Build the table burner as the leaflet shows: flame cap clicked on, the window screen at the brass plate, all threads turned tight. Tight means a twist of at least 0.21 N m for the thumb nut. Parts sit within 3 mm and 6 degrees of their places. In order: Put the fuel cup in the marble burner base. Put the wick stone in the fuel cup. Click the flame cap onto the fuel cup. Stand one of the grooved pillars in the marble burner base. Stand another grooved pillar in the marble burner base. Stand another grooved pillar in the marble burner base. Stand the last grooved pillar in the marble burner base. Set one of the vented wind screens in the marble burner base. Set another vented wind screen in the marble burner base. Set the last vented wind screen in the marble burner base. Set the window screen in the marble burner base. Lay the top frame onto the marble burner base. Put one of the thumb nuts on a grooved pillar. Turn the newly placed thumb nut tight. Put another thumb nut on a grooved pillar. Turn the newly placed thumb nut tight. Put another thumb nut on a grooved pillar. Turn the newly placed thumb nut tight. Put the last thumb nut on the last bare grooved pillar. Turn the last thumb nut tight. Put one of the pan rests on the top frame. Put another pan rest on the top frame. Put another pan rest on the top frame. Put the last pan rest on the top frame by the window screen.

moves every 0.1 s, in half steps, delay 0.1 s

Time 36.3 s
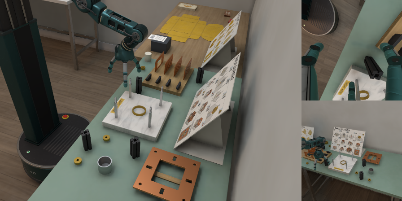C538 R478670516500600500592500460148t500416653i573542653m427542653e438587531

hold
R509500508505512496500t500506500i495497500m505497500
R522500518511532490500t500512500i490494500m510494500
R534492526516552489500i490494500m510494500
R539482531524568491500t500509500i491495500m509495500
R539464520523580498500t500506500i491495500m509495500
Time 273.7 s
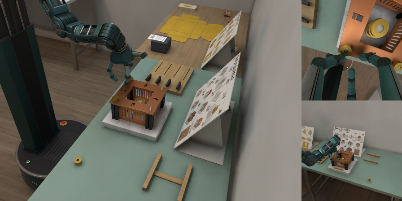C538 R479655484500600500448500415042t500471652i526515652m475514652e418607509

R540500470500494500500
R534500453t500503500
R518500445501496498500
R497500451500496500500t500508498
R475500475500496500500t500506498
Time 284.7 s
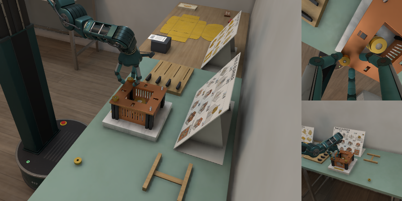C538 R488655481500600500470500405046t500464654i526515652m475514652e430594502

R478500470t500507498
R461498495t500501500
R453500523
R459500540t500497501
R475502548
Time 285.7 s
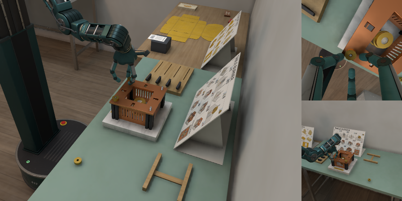C538 R483655485500600500469500405043t500469653i526515652m475514652e424602507

R517500506
R510500504
hold
R502500501
Rt500503500i498499500m502499500
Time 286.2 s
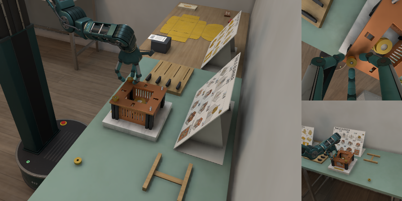C538 R487655486500600500469500405042t500471653i526515652m475514652e427600507

Rt500505500i496498500m504498500
Rt500505500
Rt500505500i496498500m504498500
Rt500505500i496498500m504498500
Rt500505500i496498500m504498500
Rt500505500i496498500m504498500
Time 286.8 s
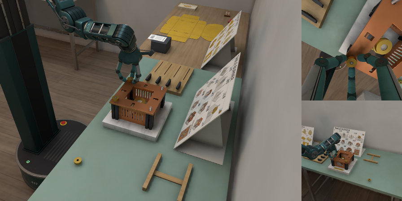C538 R487655486500600500469500405032t500477653i522513652m479512652e427600507

Rt500500499i496498500m504498500
Rt500499499i496498500m504498500
Rt500503499i499499499m501499499
Rt500513495i487493493m512493493
Rt500523489i476486484m524486484
Rt500528484i469482477m531482477
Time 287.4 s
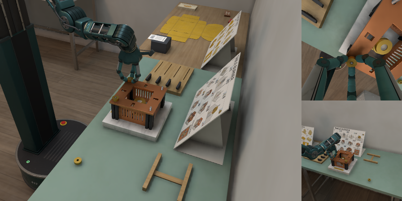C538 R487655486500600500469500405022t500481652i517510652m484509652e427600507

hold
Rt500526486i471483479
Rt500525486
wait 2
R498498499500524500500
R498498499500548500500
R498498499500558500500
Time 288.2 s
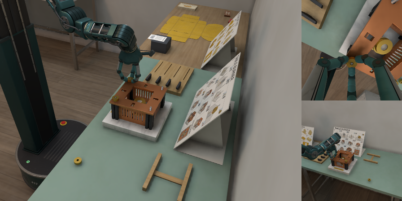C538 R487656486500600500463500407020t500482652i516509651m484509652e426601507

R498498499500560500500
R498498499498560499500
R498498499498560499500
R498498499500560500500
R497498501500560500500
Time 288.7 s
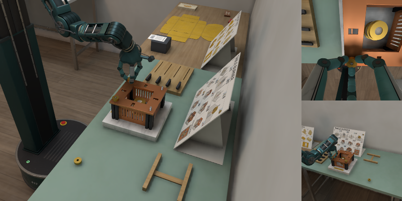C538 R487656486500600500421500439020t500482652i516509651m484509652e419608512

R497498501498558499500
R497498501498554499500
R499498502500536500500
hold
hold
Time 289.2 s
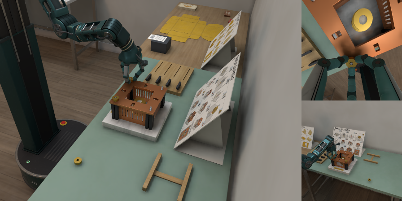C538 R487656486500600500402500481020t500482652i515509651m484509652e415612517

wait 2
Ri472484480m530481477
R499496502m530481477
Rm530481477
Rm530481477
Rm530481477
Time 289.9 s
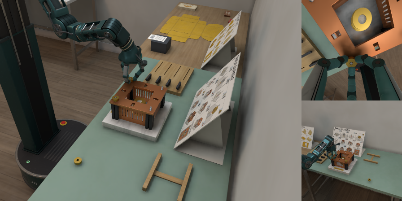C538 R487656486500600500402500482020t500481652i515509651m484509652e415612517

Rm529481477
R501496503500506500500m529481477
R501496503500518500500m529481477
R501496503500532500500m529481477
R502498501498540499500m529481478
R503498499498540499500m528481478
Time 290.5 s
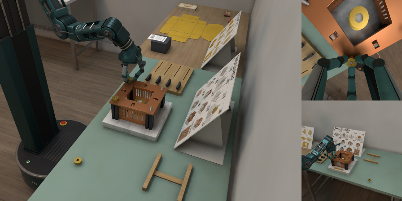C538 R487655486500600501400500493019t500481652i515509651m485509651e414613518

R503498499500526500500m528481478
Rm528481478
Rm527481478
Ri472483480m527481479
R500500500500500500500i472483480m527481478
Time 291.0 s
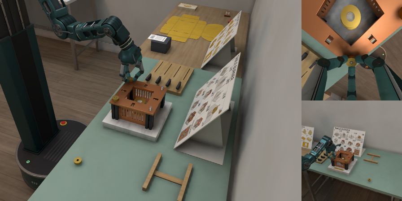C538 R486655486500600500401500511019t500481652i516509651m485509651e413614520

Ri472483480m527481478
Ri472483480m527481478
Rt500527484i473483480m527481479
R500500500500500500500i473483480m527481479
Ri473483480m527481479
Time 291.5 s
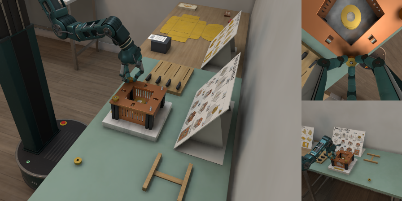C538 R486656486500600500400500510019t500481652i516509651m485508651e413614520

Ri473483480m526480479
Ri473483480m526480479
Rt500526486i474483482m526482481
Rt500513494i487491493m513490492
Rt500499500i499500500m501500500
Ri501500500m499500500
Rt500499500i501501500m499501500
Rt500499499i501501499m499501499
Rt500497499i502501499m498501499
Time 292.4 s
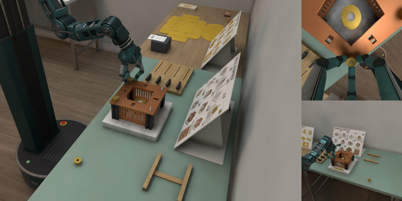C538 R486655486500600500400500509024t500478653i517510652m484509652e413614520

Rt500495499i505503500m495503500
Rt500497500i505503501m494503501
hold
Rt500499501m497502501
R498484503500502500500t500497501i503502501m497502501
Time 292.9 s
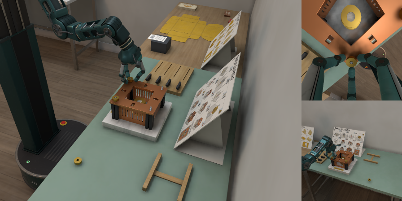C538 R486656486500600500400500510035t500474652i522513652m478513652e413614520

R495458508500500500500t500497500
R482448536500490500500m498501500
R465458575500480500500
R453472603499470502500
R448480614499464502500
